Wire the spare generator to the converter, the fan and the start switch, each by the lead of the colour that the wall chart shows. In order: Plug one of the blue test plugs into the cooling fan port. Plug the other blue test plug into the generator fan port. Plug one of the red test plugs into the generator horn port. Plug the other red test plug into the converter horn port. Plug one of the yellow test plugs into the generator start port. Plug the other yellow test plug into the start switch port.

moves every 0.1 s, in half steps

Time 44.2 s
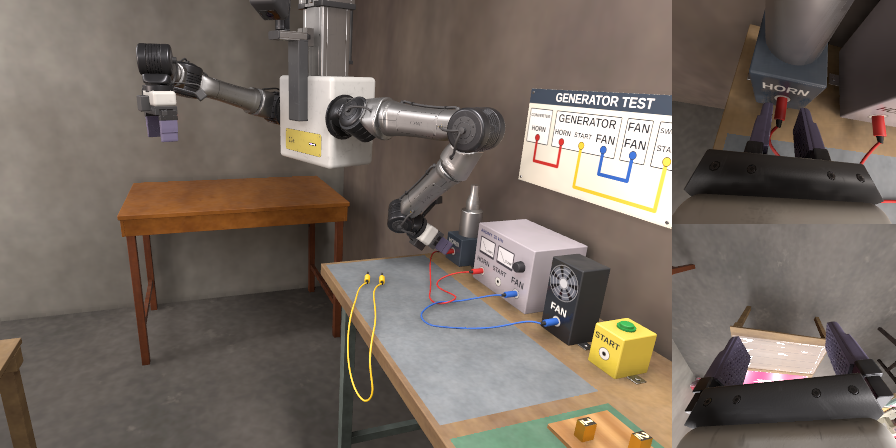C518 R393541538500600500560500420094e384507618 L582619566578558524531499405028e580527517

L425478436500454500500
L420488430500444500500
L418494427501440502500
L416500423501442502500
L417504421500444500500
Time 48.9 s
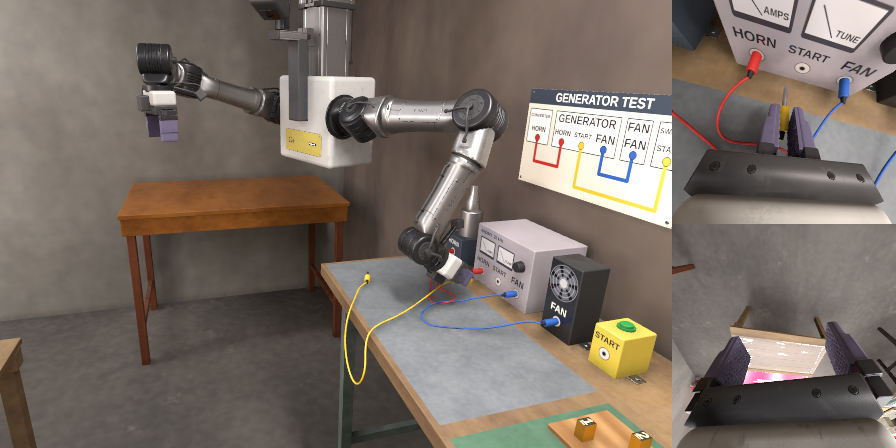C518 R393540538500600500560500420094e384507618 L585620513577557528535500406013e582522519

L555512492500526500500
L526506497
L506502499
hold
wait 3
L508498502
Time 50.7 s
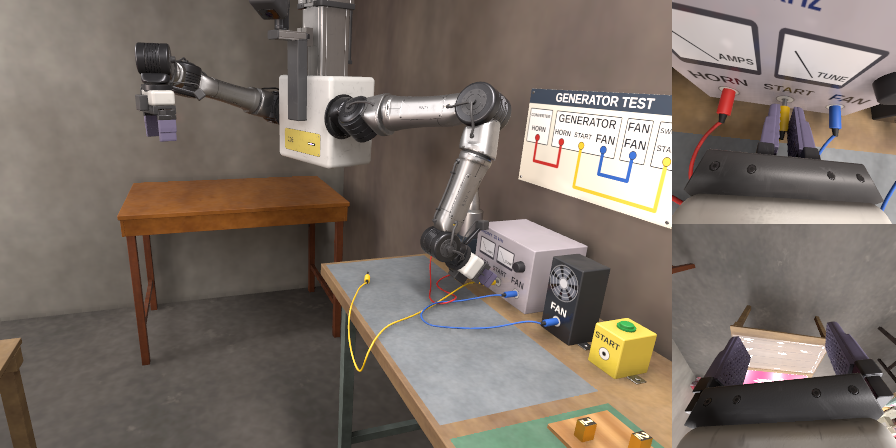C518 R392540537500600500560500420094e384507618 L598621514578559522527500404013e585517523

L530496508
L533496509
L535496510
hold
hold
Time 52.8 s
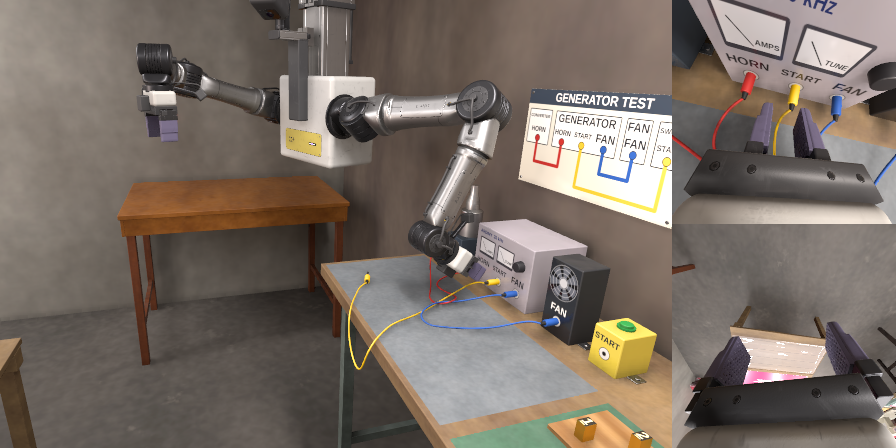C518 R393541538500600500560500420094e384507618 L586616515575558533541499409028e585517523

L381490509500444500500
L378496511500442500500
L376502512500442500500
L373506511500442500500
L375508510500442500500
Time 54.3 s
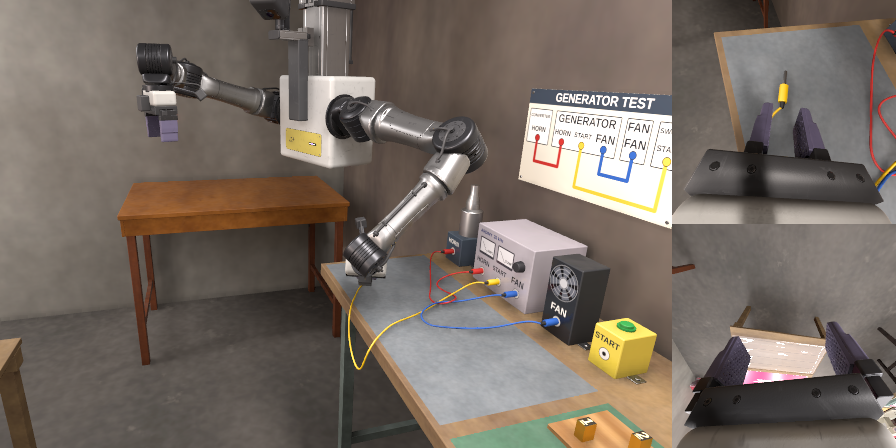C518 R393540537500600500560500420094e384507618 L521620520510558581599499488028e569537509

L506504540
L509510552501500502500
L508518551
L504528537
L503534521
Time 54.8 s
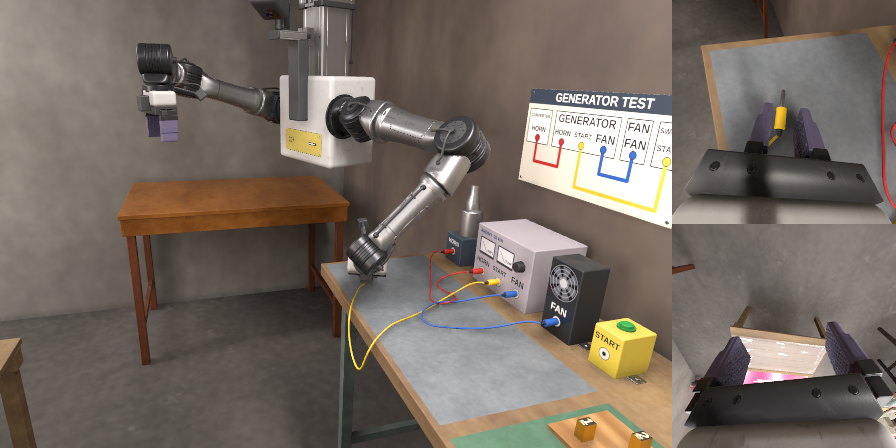C518 R393541538500600500560500420094e384507618 L523625531510557581599500488028e571537510

L501530511
L500524504
hold
L500504500
L500502500498500501500
hold
L500502500498500501472
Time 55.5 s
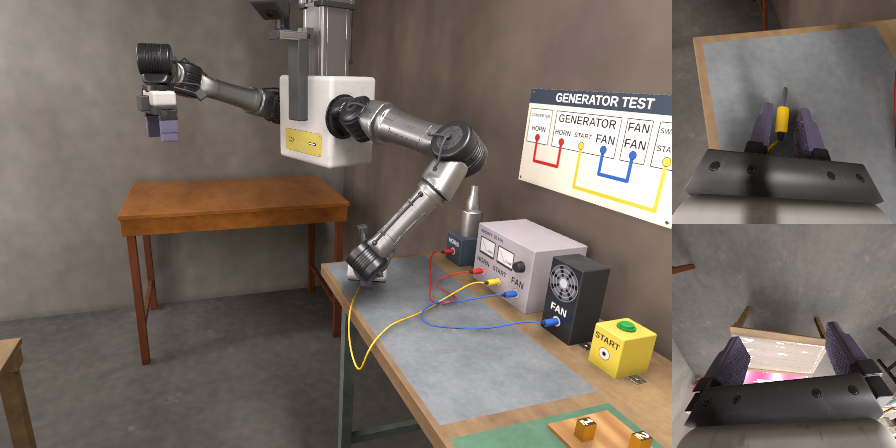C518 R393541537500600500560500420094e384507618 L523628532510557581599500488028e569539509

hold
hold
hold
hold
hold
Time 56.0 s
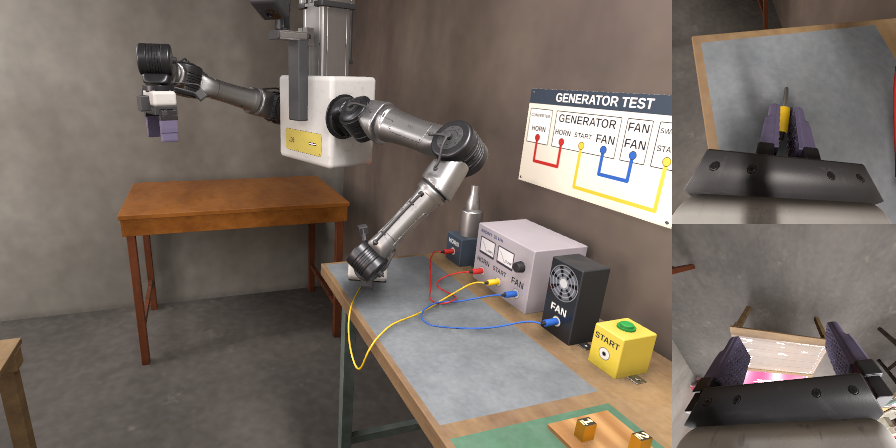C518 R393541537500600500560500420094e384507618 L523628532510558581599500488013e569539509

L501500497
L518482479501504497500
L540464452499512494500
L565462424496524484500
L583472407494534476500
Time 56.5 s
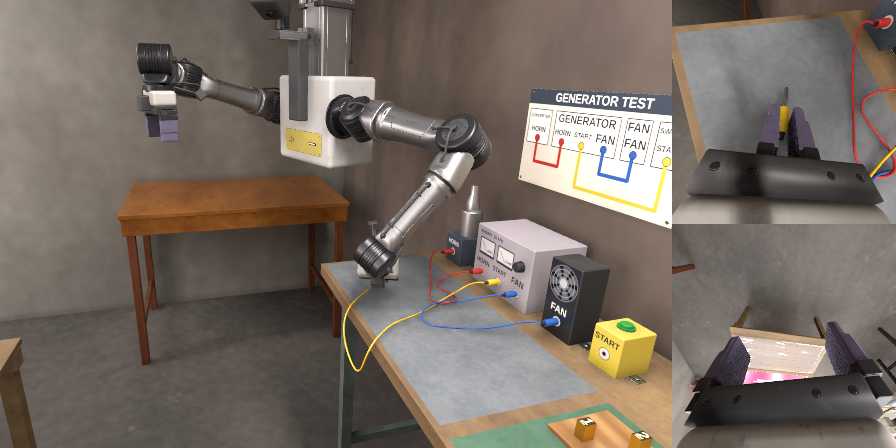C518 R393540537500600500560500420094e384507618 L533622521524558578597492476013e571535510

L588482400493540474500
L592488398491540475500
L593490395489538476500
L594492394490534478500
L593496395488534479500
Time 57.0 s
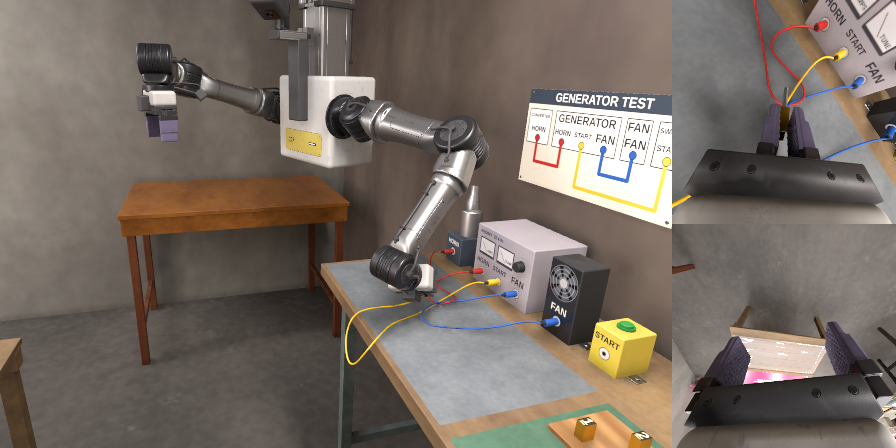C518 R393540538500600500560500420094e384506618 L558619493558555560581471449013e570536510

L593498395488534482500
L592498394486534483500
L593500393484534484500
L593502393482536485500
L593504395482536485500
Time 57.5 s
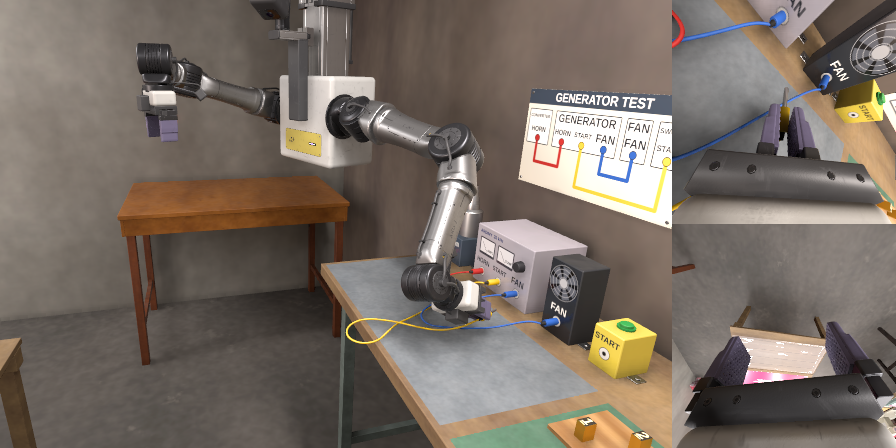C518 R392540538500600500560500420094e384507618 L582619465580551532557452433013e567540508

L593504395481538486500e481518490
L593504395478540485500
L593506395474542487500
L591510405475542489500
L580512426480534493500
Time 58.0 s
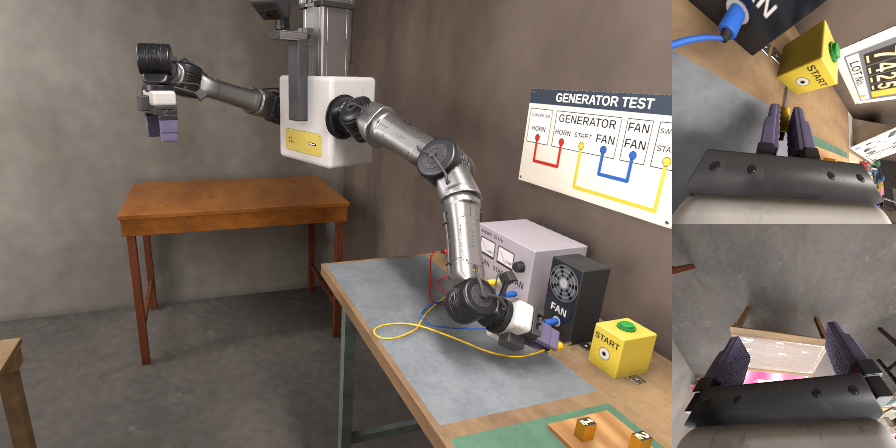C518 R393540538500600500560500420094e384507618 L607621440590543493526433430013e561548506

L563512449488522495500
L537508472
L513504490497504499500
L502502499498502501500
hold
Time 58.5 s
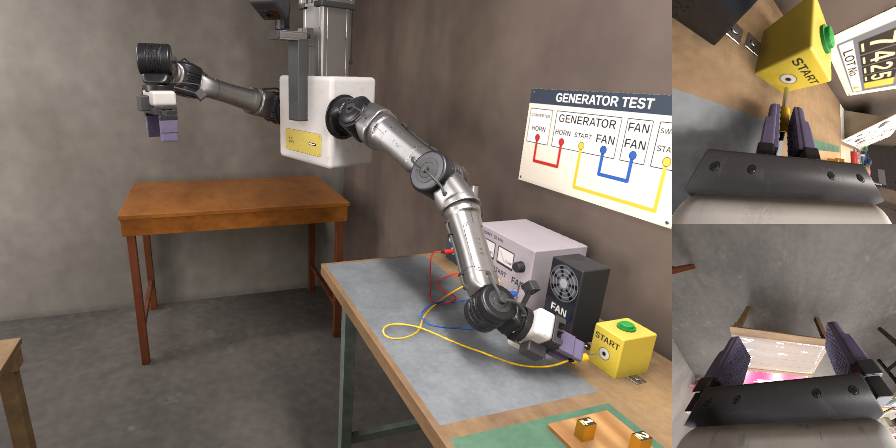C518 R392540538500600500560500420094e384507618 L614622435590542485521430431013e558555506

hold
L507500501
L515500503
L521500504
L522498506
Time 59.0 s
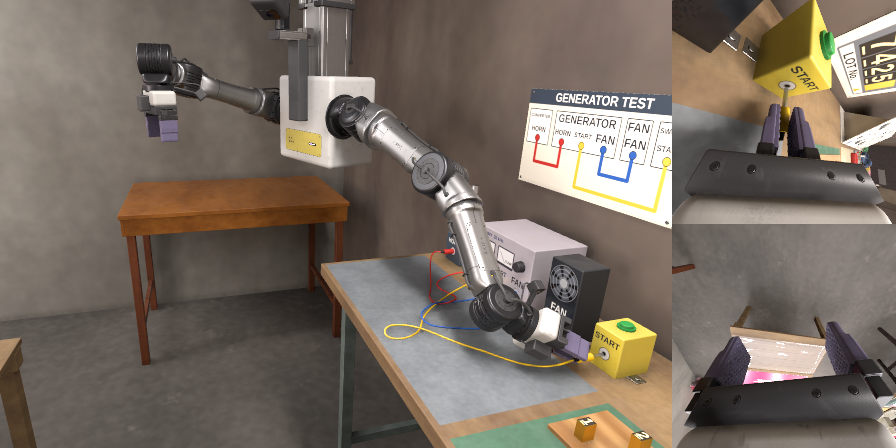C518 R393540538500600500560500420094e384507618 L617622435590542485521430431013e559555507

L525498507
L527500508
L526498510
L525496511
L522496511
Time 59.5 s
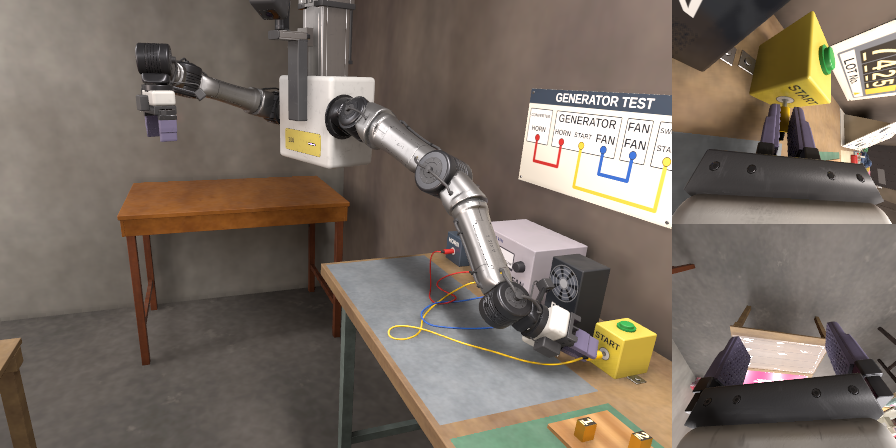C518 R392540537500600500560500420094e384507618 L621622437589542484521430431013e561554508

L521496509
L524498510
L526498510
L526496510
L522496511
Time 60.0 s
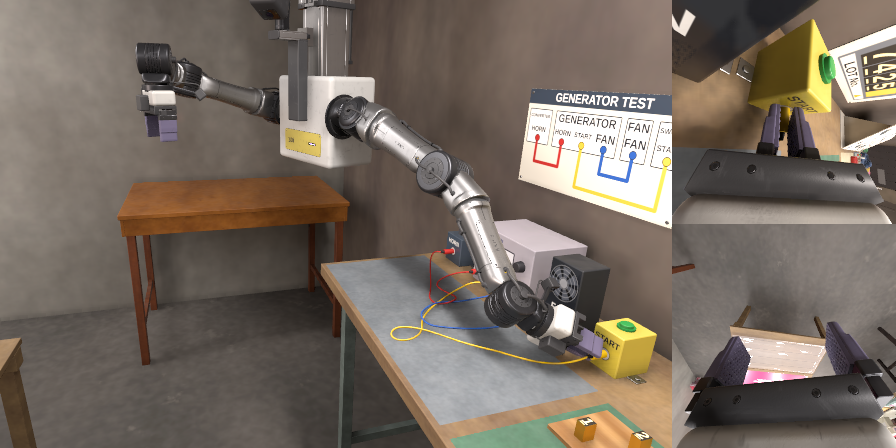C518 R392540537500600500560500420094e384507618 L624622438589543483521430431013e562554508

L519496510
L518498508
L509498504
L500500500
L497500499
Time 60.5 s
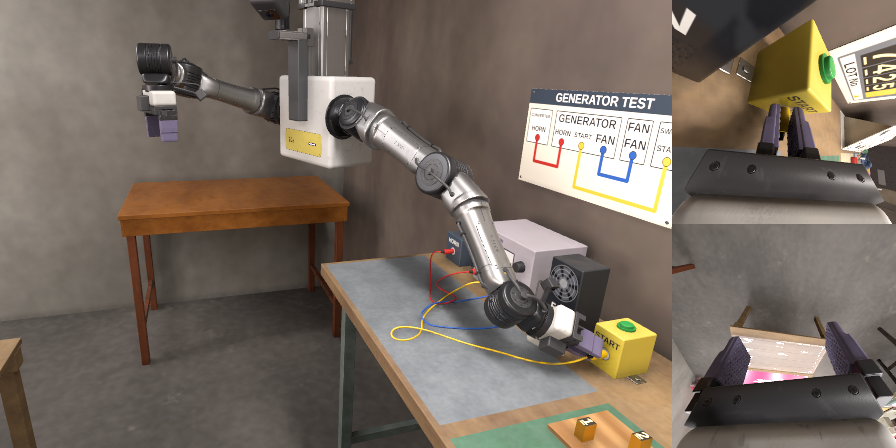C518 R393540537500600500560500420094e384507618 L624622438589542484521430431013e562555508

hold
L501500502
hold
L501500502500500500515
hold
hold
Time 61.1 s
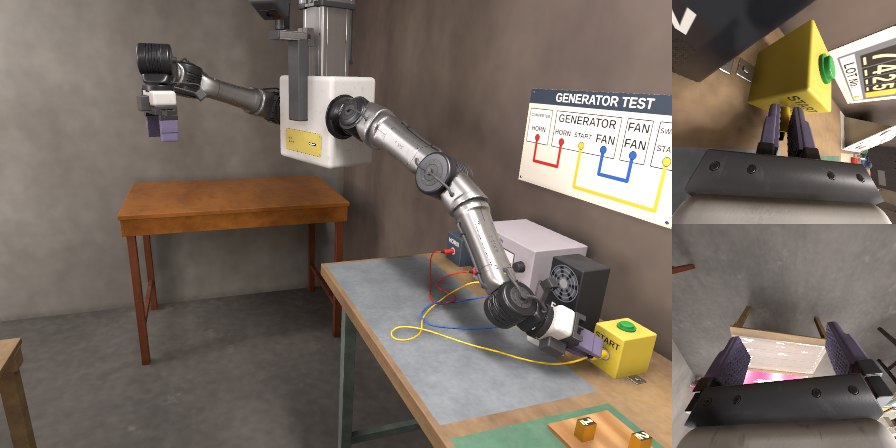C518 R393540537500600500560500420094e384507618 L624622438589542484521430431013e562555508

hold
hold
hold
L496498500
L479480503
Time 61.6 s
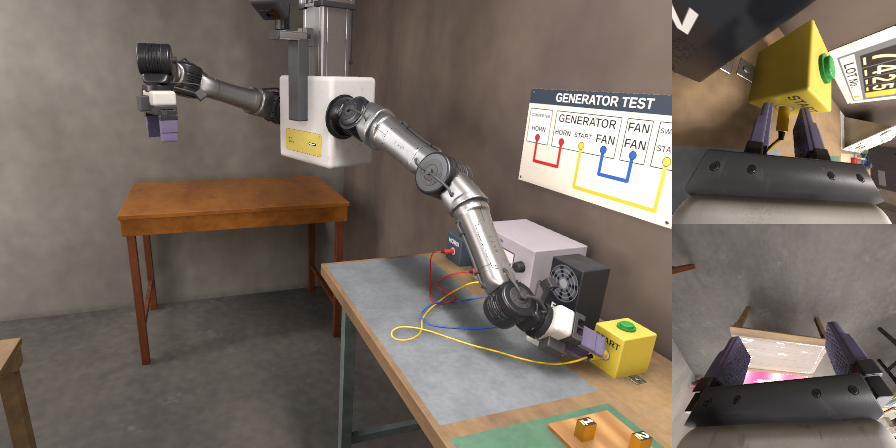C518 R392540538500600500560500420094e384507618 L624622438589542484521430431028e562555508

L461458504500500500540
L450438496500498500540
L443430488500498500540
L441428480500500500540
L442428475500500500540
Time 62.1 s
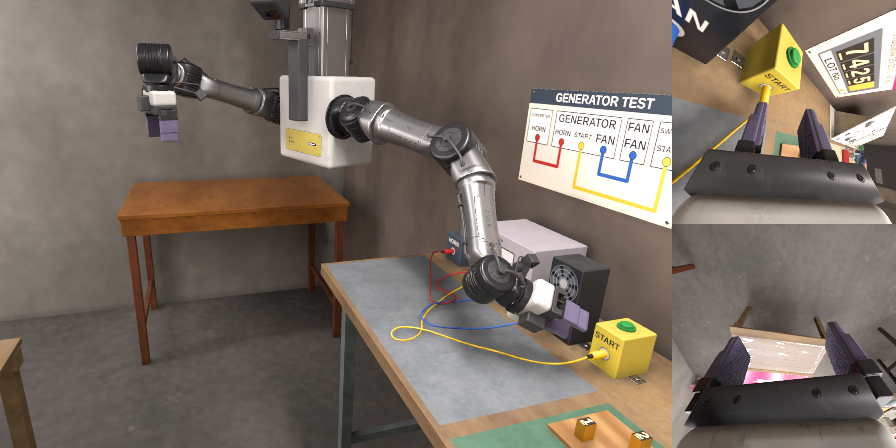C518 R392540538500600500560500420094e384507618 L610607436589542485521430431045e569539509

L442428470499500498540
L440432471499500498540
L446442477
L456456483
L476476490
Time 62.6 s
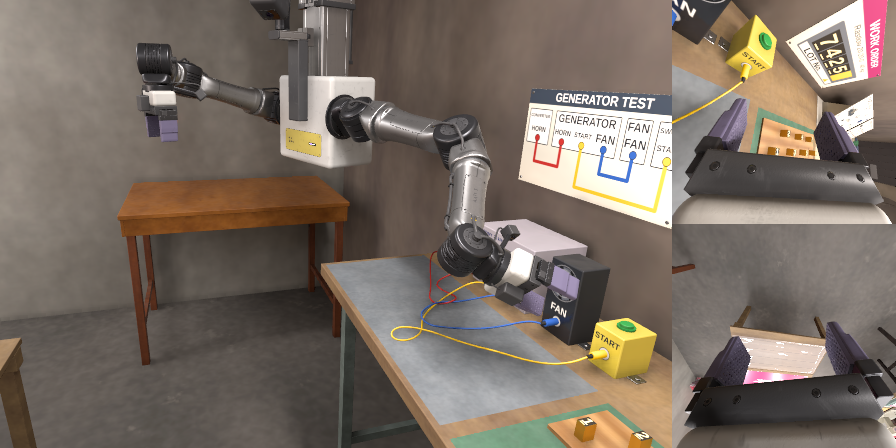C518 R392540538500600500560500420094e384507618 L596590430590542485521430432088e569535509

hold
L500498500
hold
L500500500
hold
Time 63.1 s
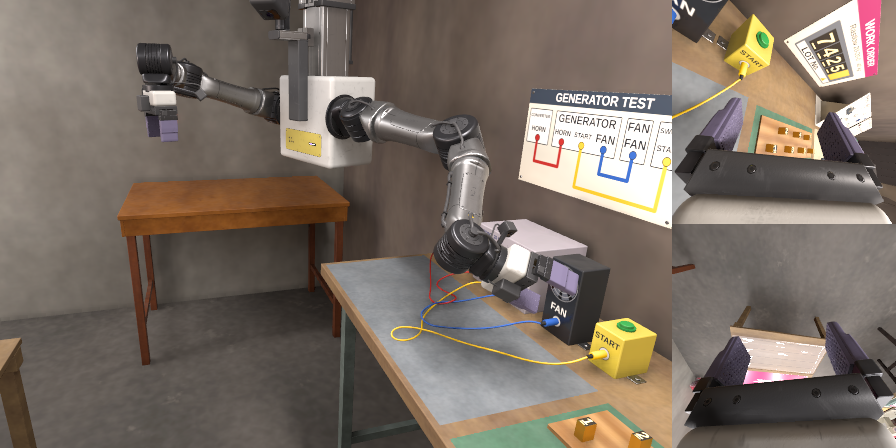C518 R393540538500600500560500420094e384507618 L595589429590541485521430432094e569535509

hold
hold
hold
hold
hold
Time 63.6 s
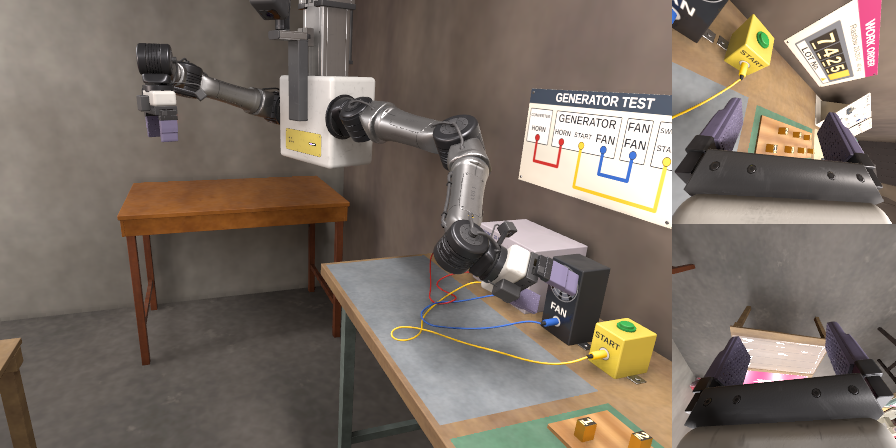C518 R392540538500600500560500420094e384507618 L595589429590541485521430432094e569535509

done
